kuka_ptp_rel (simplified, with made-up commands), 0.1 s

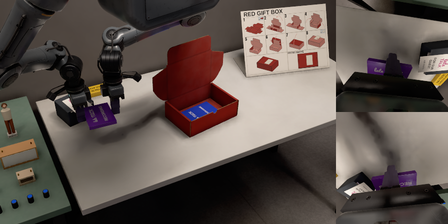R joints 28 11 -77 80 -66 -57 64, 273 14 121, 0 2 -100, -96 27 1, 0. L joints 27 32 -70 91 -64 -48 21, 309 137 122, -1 -3 -100, 96 -27 0, 0. Torso joints 687. Base. Camera -862 653 1045, 64 -50 -59, -62 -78 -1

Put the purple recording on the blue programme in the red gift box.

R: PTP_REL {A1 -0.04, A2 0.04, A3 -0.02, A4 0.06, A5 -0.01, A6 -0.02, A7 0.03}
